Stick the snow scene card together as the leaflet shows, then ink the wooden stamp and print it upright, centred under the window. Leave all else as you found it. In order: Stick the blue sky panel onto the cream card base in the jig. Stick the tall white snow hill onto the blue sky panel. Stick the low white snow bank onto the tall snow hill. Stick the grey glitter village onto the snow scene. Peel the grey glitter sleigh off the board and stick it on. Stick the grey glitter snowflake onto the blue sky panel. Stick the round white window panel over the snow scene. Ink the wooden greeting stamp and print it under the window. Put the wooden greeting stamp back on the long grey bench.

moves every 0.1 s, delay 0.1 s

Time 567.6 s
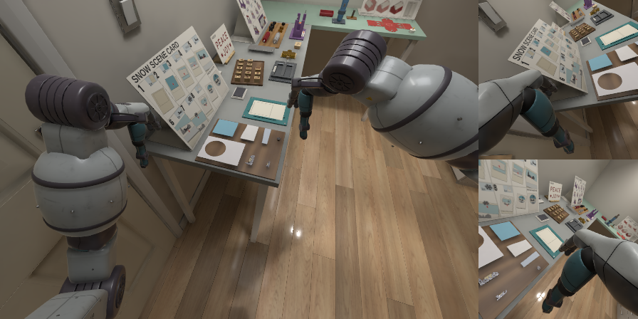C552 R546599371499600500492500600119t521486652i530630654m506630655e644582289 L435604349500600500507501400119t521514652i530370654m506370654e416641259 E496552

hold
Le489497499
Le473492497
Le461486495
Le457483494
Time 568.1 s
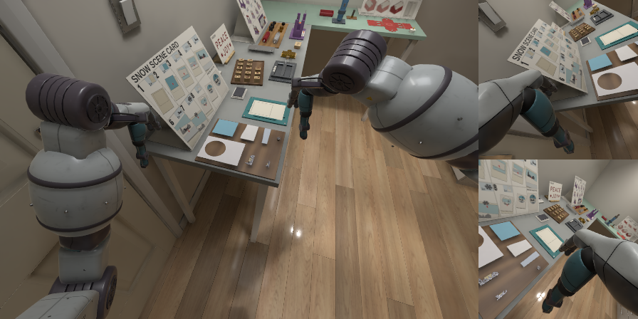C552 R546599371499600500492500600119t521486652i530630654m506630655e644582289 L435604349499600500507500400119t521514652i530370654m506370654e407638258 E496552

Le457482494
Le458480495
Le460478495
Le460475495
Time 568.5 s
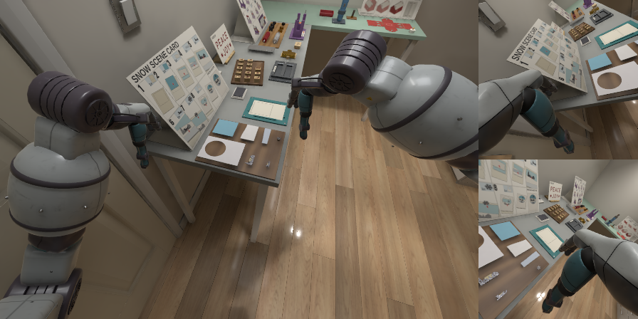C552 R546599371499600500492500600119t521486652i530630654m506630655e643582290 L436605348499600500507500400119t521514652i530370654m506370654e394632256 E496552

Le460473496
L496501501500500499500 B500500500
L497504501
hold
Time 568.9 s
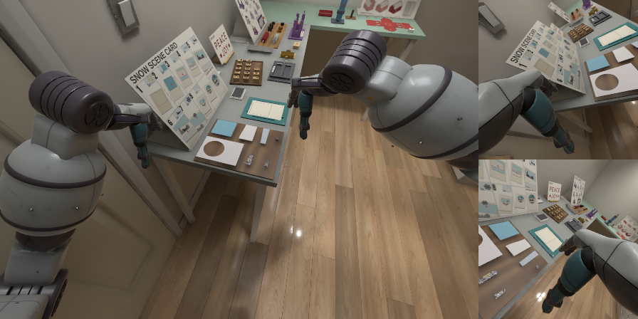C552 R546600371499600500492500600119t521486652i530630654m506630655e643582290 L437605348500600500507500400119t521514652i530370654m506370654e388629256 E496552

hold
hold
L497501501
Le508505501
Le514509501
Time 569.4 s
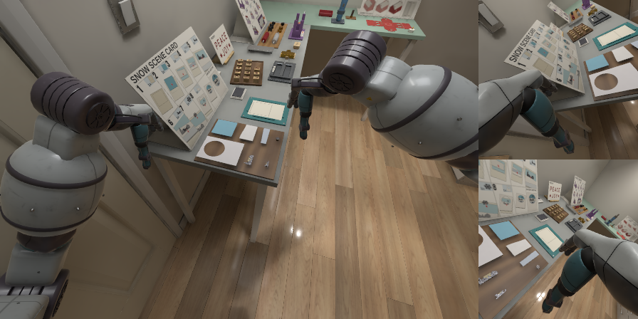C552 R546599371499600500492500600119t521486652i530630654m506630655e643582290 L437605348500600500507500400119t521514652i530370654m506370654e389630256 E496552

Le517510501
hold
hold
hold
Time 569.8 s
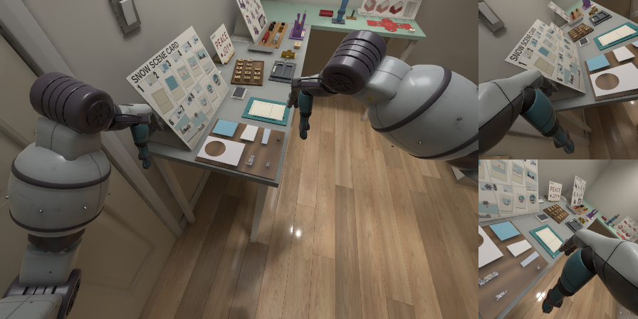C552 R546599371499600500492500600119t521486652i530630654m506630655e644582289 L437605348500600500507500400119t521514652i530370654m506370654e394632256 E496552

hold
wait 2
B501498501
B501496502
B501494504
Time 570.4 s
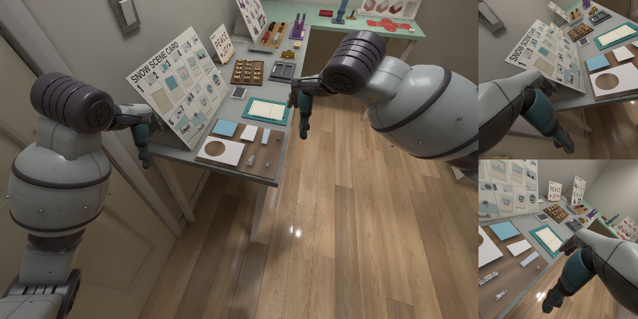C552 R546599371499600500492500600119t521486652i530630654m506630655e644582290 L437605348500600500507500400119t521514652i530370654m506370654e394632256 E496552

B501493504
B502491505
B503490506
B503488507
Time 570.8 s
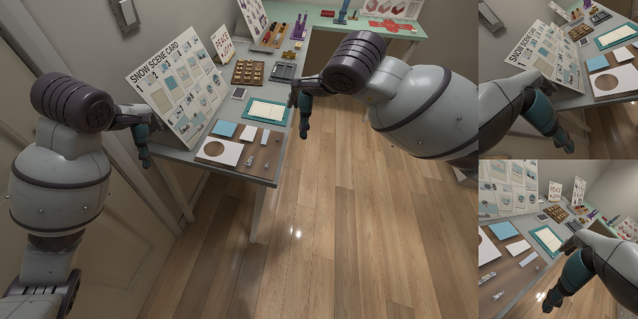C552 R546599371499600500492500600119t521486652i530630654m506630655e644582290 L437605348500600500507500400119t521514652i530370654m506370654e394632256 E496552

B503486508
B503484509
B504482510
B505481511
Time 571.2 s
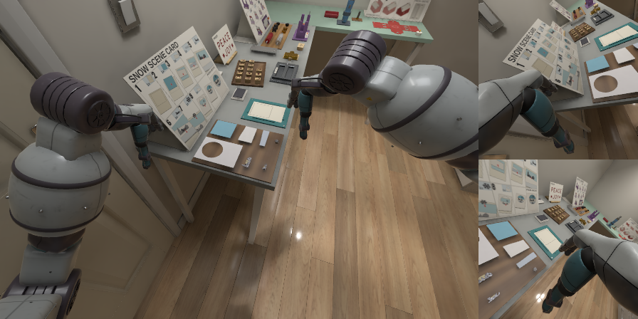C552 R546599371499600500492500600119t521486652i530630654m506630655e644582290 L437605348500600500507500400119t521514652i530370654m506370654e395632256 E496552

B505480512
B505478513
B505476513
B506475514
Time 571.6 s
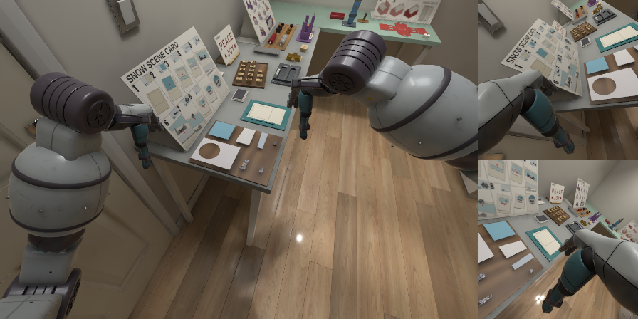C552 R547599371499600500492500600119t521486652i530630654m506630655e645582290 L437605348500600500507500400119t521514652i530370654m506370654e395632256 E496552

B506474515
B507472516
B507471517
B507470518
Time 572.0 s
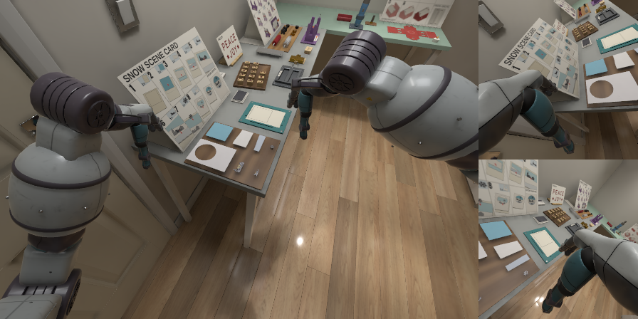C552 R546599371499600500492500600119t521486652i530630654m506630655e645582291 L437605348500600500507500400119t521514652i530370654m506370654e395632256 E496552

B507469518
B508467519
B509466520
B509465521
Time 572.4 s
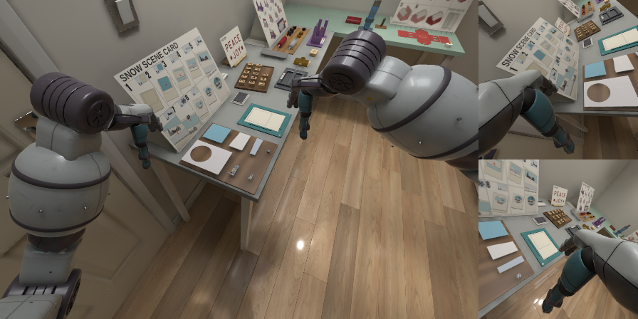C552 R546599371499600500492500600119t521486652i530630654m506630655e645582291 L437605348500600500507500400119t521514652i530370654m506370654e395632256 E496552

B509464521
B509462521
B509462521
B509461522
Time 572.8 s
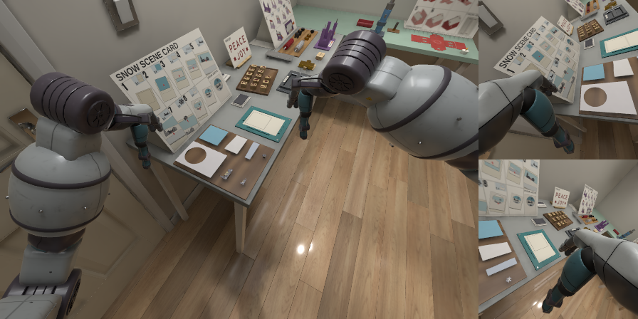C552 R546599371499600500492500600119t521486652i530630654m506630655e644582290 L437605348500600500507500400119t521514652i530370654m506370654e394632256 E496552

B509460523
B510459524
B510459524
B510459524
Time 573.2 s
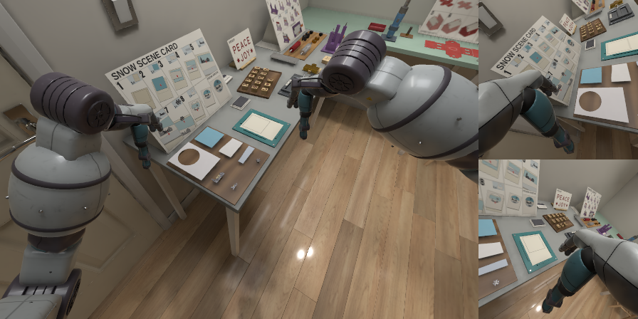C552 R546599371499600500492500600119t521486652i530630654m506630655e644582290 L437605348500600500507500400119t521514652i530370654m506370654e394632256 E496552

B510458524
B511457525
B511457525
B511456525
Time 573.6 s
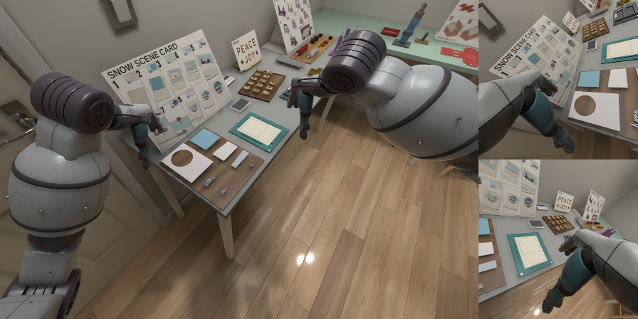C552 R546599371499600500492500600119t521486652i530630654m506630655e644582290 L437605348500600500507500400119t521514652i530370654m506370654e394632256 E496552

B511456525
B511456526
B511456526
B510456525
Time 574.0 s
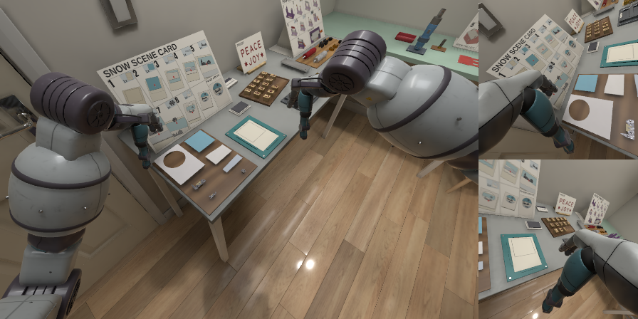C552 R546599371499600500492500600119t521486652i530630654m506630655e645582292 L437605348500600500507500400119t521514652i530370654m506370654e396632256 E496552

B510456525
B511456525
B511456526
B511456525
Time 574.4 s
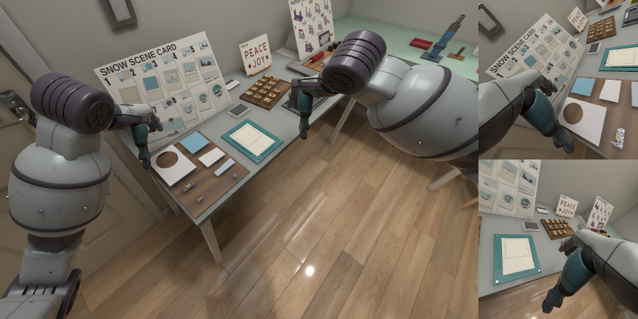C552 R546599371499600500492500600119t521486652i530630654m506630655e645582292 L437605348500600500507500400119t521514652i530370654m506370654e396632256 E496552

B511456525
B511456525
B510457525
B510458525
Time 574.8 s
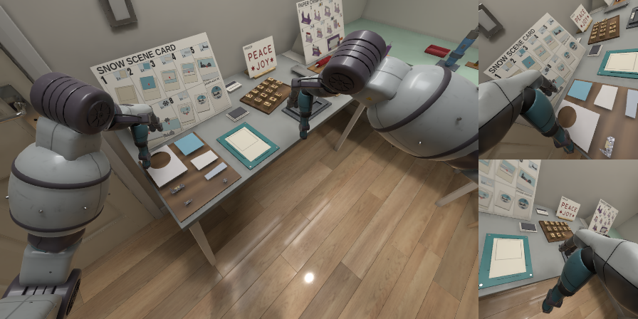C552 R546599371499600500492500600119t521486652i530630654m506630655e645582291 L437605348500600500507500400119t521514652i530370654m506370654e396632256 E496552

B510459524
B510459524
B510459523
B510460523
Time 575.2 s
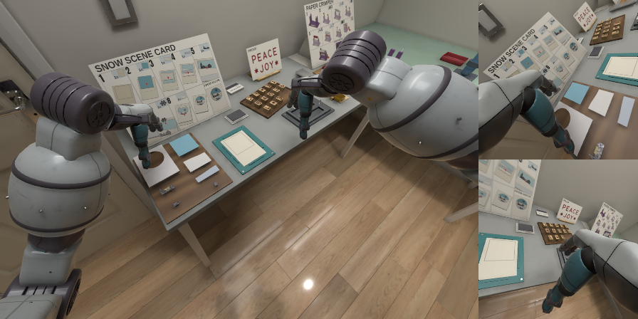C552 R546599371499600500492500600119t521486652i530630654m506630655e644582290 L437605348500600500507500400119t521514652i530370654m506370654e394632256 E496552

B510461522
B509462522
B509463522
B509464521
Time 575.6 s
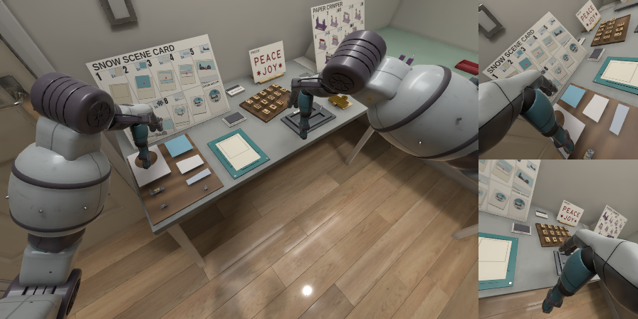C552 R546600371499600500492500600119t521486652i530630654m506630655e644582289 L437605348500600500507500400119t521514652i530370654m506370654e394632256 E496552

B509464520
B508465520
B508467519
B507468518
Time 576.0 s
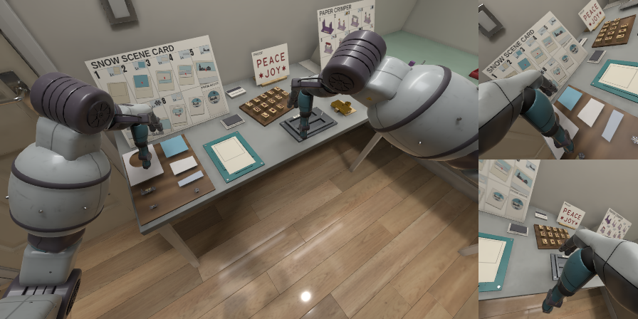C552 R546600371499600500492500600119t521486652i530630654m506630655e644582289 L437605348500600500507500400119t521514652i530370654m506370654e394632256 E496552

R499499500 B507469517
B507471517
B507472517
B506473516
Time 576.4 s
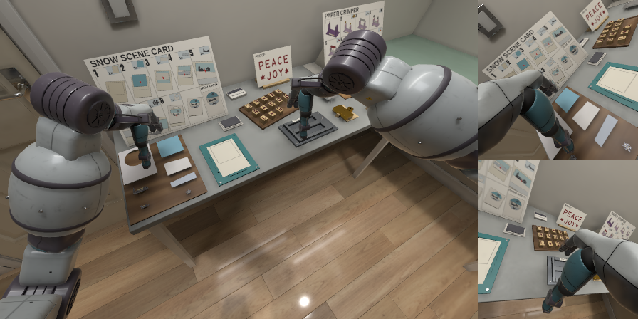C552 R546599371499600500492500600119t521486652i530630654m506630655e644582290 L437605348500600500507500400119t521514652i530370654m506370654e394632256 E496552

B506475515
B506477513
B505478513
B505479512
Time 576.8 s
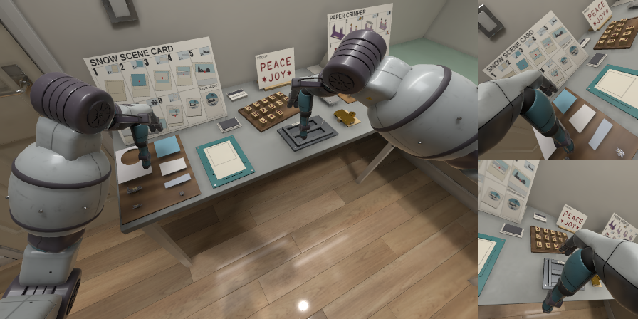C552 R546599371499600500492500600119t521486652i530630654m506630655e644582291 L437605348500600500507500400119t521514652i530370654m506370654e395632256 E496552

B504481511
B504482510
B504484509
B504485508
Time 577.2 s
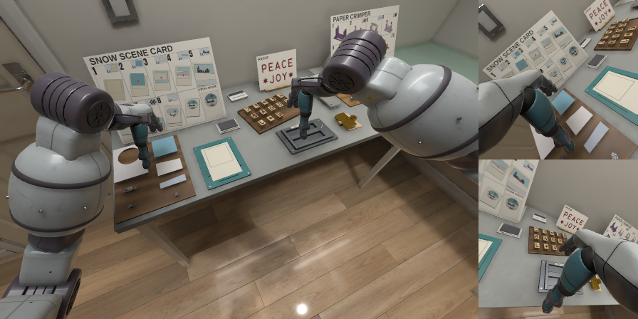C552 R546599371499600500492500600119t521486652i530630654m506630655e644582289 L437605348500600500507500400119t521514652i530370654m506370654e394632256 E496552

B503487507
B502489507
B502491506
B502493504
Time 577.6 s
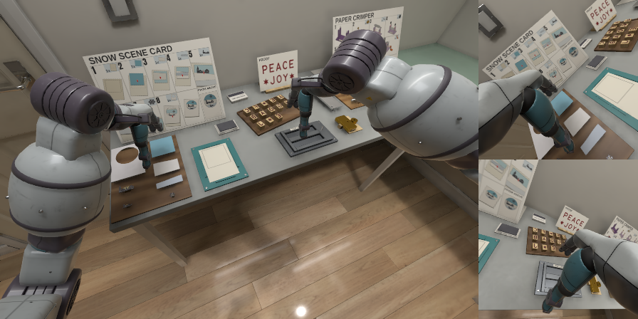C552 R546599371499600500492500600119t521486652i530630654m506630655e644582290 L437605348500600500507500400119t521514652i530370654m506370654e394632256 E496552

B501494503
B501496502
hold
hold
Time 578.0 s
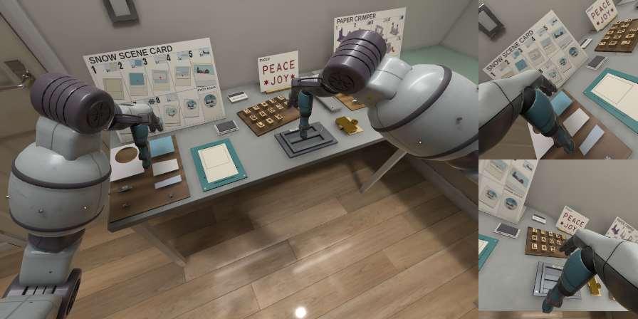C552 R546599371499600500492500600119t521486652i530630654m506630655e644582290 L437605348500600500507500400119t521514652i530370654m506370654e394632256 E496552

hold
E501500
E516499
E542497
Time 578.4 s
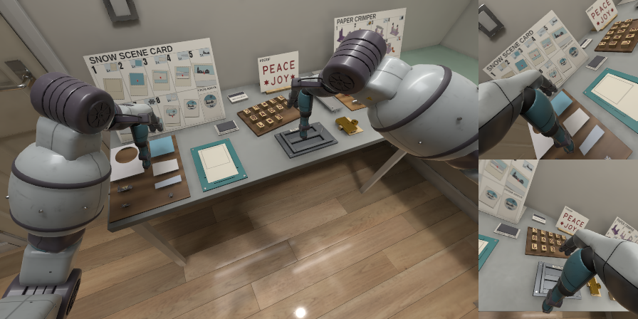C552 R547599371499600500492500600119t521486652i530630654m506630655e644582290 L437605348500600500507500400119t521514652i530370654m506370654e394632256 E496552

E568495
E579494
E566495
hold
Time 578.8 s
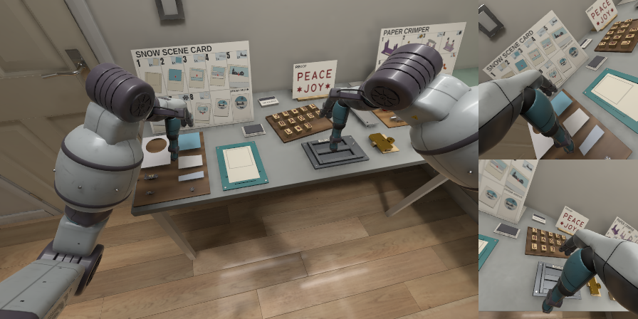C551 R579600356499600500517500599119t521486652i530630654m506630655e653583253 L468605361500600500482500402119t521514652i530370654m506370654e403633282 E511551

hold
hold
hold
hold
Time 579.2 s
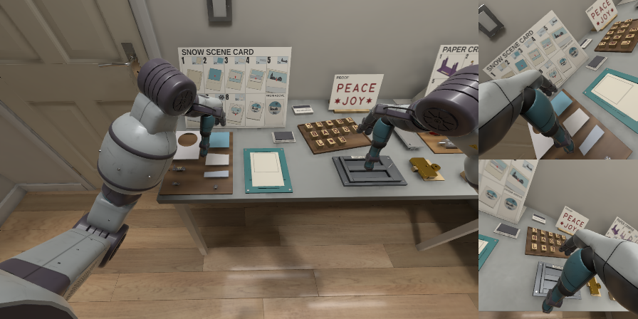C550 R591600347499600500527500596119t521486652i530630654m506630655e655583237 L481605364500600500472500404119t521514652i530370654m506370654e409633292 E517551

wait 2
Le492495502
Le478486506
Le467478510
Le464474511
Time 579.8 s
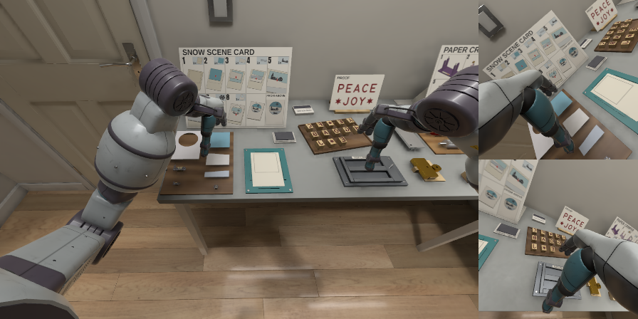C550 R591600347499600500527500596119t521486652i530630654m506630655e655583237 L481605364500600500472500404119t521514652i530370654m506370654e405631293 E517551

Le464473510
Le466471509
Le467470509
Le469468509
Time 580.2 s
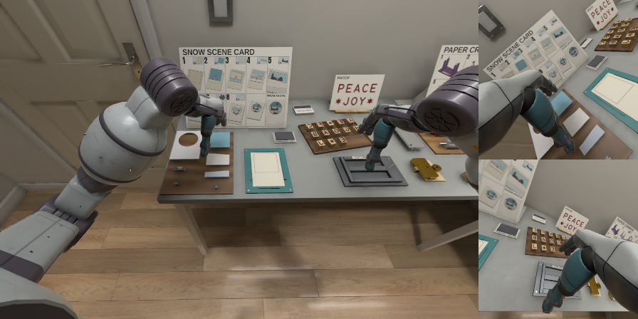C550 R591600347499600500527500596119t521486652i530630654m506630655e655583237 L481605364499600500472500404119t521514652i530370654m506370654e391620298 E517551

Le470467509
Le472467508
Le474467508
Le476466508
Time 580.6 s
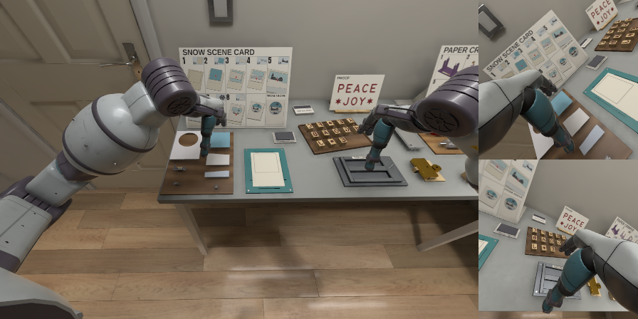C550 R591600347499600500527500596119t521486652i530630654m506630655e655583237 L481606364499600500472500404119t521514652i530370654m506370654e380606301 E517551

L499500500e479468507
Le486479504
hold
hold
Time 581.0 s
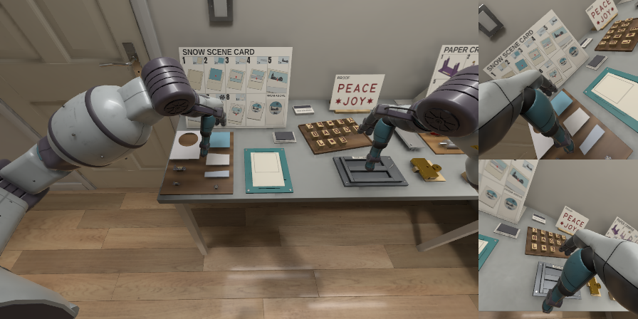C550 R591600347499600500527500596119t521486652i530630654m506630655e655583237 L481605364500600500472500404119t521514652i530370654m506370654e371594304 E517551

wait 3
Li501500500m501500500
Li503500500m502500500
Li503500500m503500500
hold
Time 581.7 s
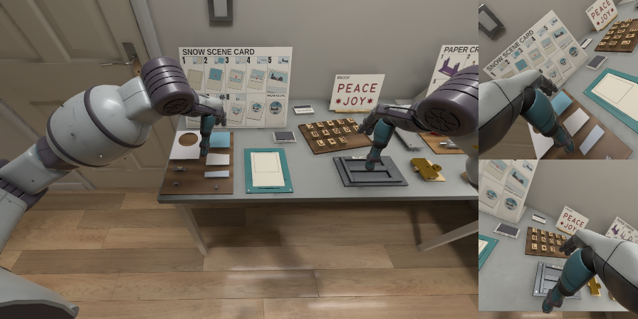C550 R591600347499600500527500596119t521486652i530630654m506630655e655583237 L481605364500600500472500404119t521514652i532371654m508370654e371594304 E517551

hold
Li501500500
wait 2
L500501501500502500500
L500503503500505500500i500503501m500501500
L500505506500509500500t500496501i500507501m500504500
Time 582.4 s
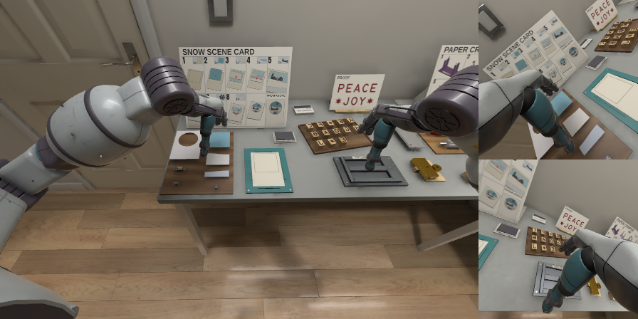C550 R591600347499600500527500596119t521486652i530630654m506630655e655583237 L481605364500600500470500405119t521514652i534371654m509370654e371594304 E517551

L501506508500513500500t500493501i500510501m500508500
L501507510500516499500t500490501i500510500m500510500
L501509512500517499500t500490500i500510499m500511500
L500510513500519499500t500490500i500510500m500510500
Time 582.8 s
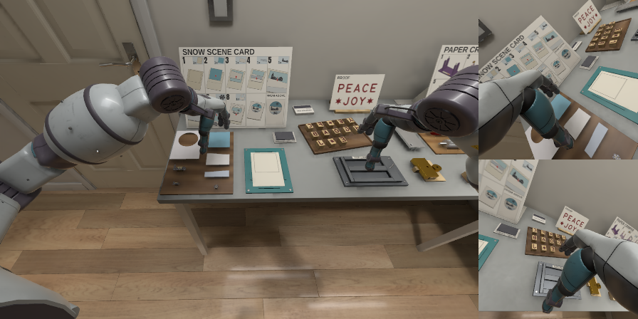C550 R591600347499600500527500596119t521486652i530630654m506630655e655583237 L481608367500600500456500410106t522506653i534382655m509378654e369592303 E517551

L500511513500519499500t500490500i500510500m500511500
L500510513500519499500t500489500i500506500m500511500
L501510512500519499500t500494500i500505500m500505500
L501510513500520499500t500496500i500503500m500505500
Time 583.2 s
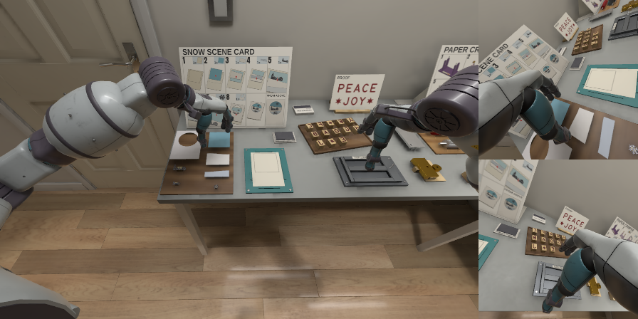C550 R591600347499600500527500596119t521486652i530630654m506630655e655583237 L481612373500600500431500428078t522492653i534394655m509393654e367590302 E517551

L501510513500520500500t499500500i500501500m500501500
L501509513500519500500t500492500i500504500m500504500
L501509512500519499500t500498500i500501500m500502500
L501510512500519499500t500497500i500502500m500502500
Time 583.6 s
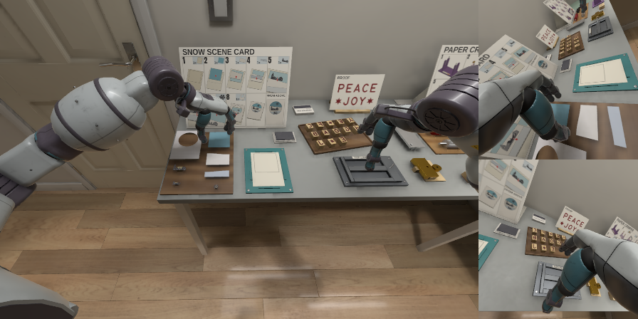C550 R591600347499600500527500596119t521486652i530630654m506630655e655583237 L482615377499600500416500446073t521489653i534397655m509395654e368590304 E517551

L501510513500519500500t500501500i500499500
L501510513500519500500
L501510512500519500500
L501509511500518500500
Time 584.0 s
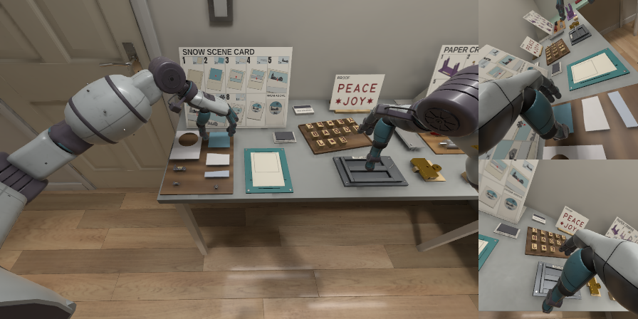C550 R591600347499600500527500596119t521486652i530630654m506630655e655583237 L482620383500600500403500475069t521487653i534397655m509397655e374592308 E517551

L501509510500515500500
L501509508500511500500
L500509506500508500500
L500506503500505500500
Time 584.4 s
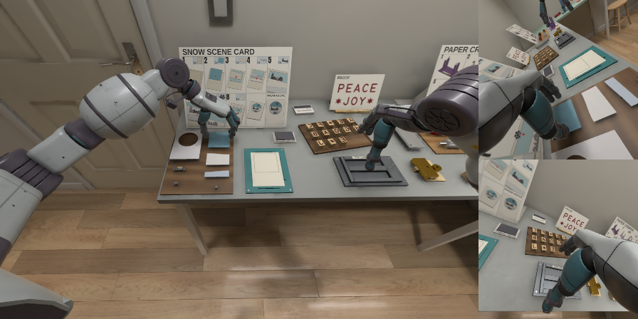C550 R591600347499600500527500596119t521486652i530630654m506630655e655583237 L482623386500600500400501493070t521487653i534397655m509397655e378593311 E517551

hold
hold
hold
hold
hold
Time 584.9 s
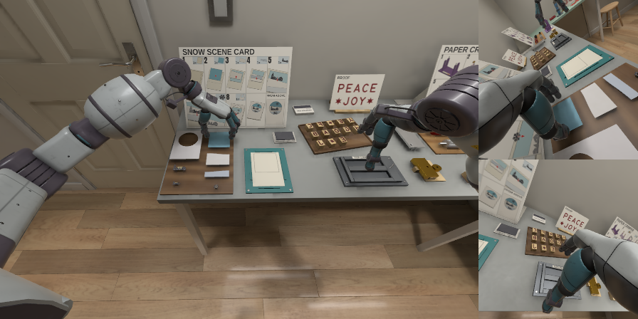C550 R591600347499600500527500596119t521486652i530630654m506630655e655583237 L482625387500600500400501497070t521487653i534397655m509397655e379594312 E517551

hold
L496503500
L493505499
hold
L498501500
hold
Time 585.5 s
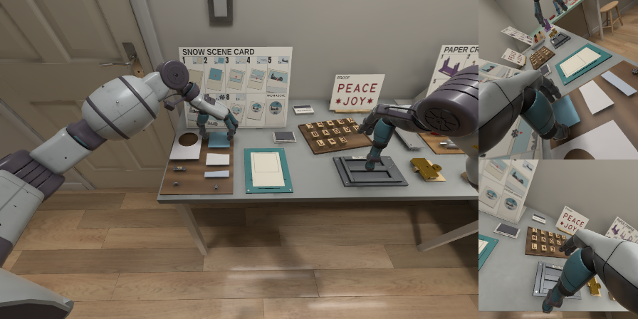C550 R592600347499600500527500596119t521486652i530630654m506630655e655583237 L480626387501600500400501497070t521487653i534397655m509397655e378594311 E517551

hold
hold
L501501500
L501502501
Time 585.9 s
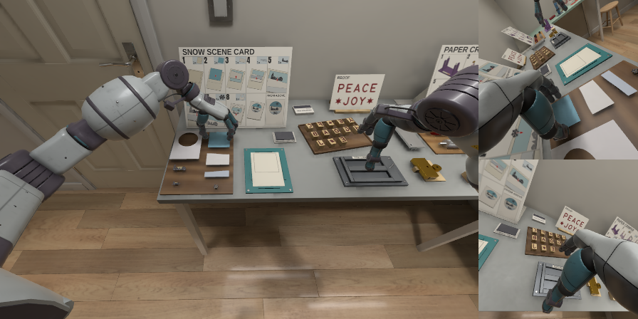C550 R591600347499600500527500596119t521486652i530630654m506630655e655583237 L480626387500600500400500497070t521487653i534397655m509397655e378594311 E517551

L502503501
hold
L501502501
L501502501
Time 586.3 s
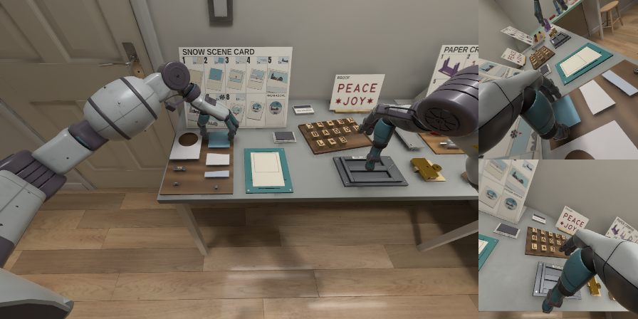C550 R591600347499600500527500596119t521486652i530630654m506630655e655583237 L481627387501600500400501497070t521487653i534397655m509397655e379594311 E517551

L501502501
L501501501500501501500
L500501501e500496502
L501501500500500500500
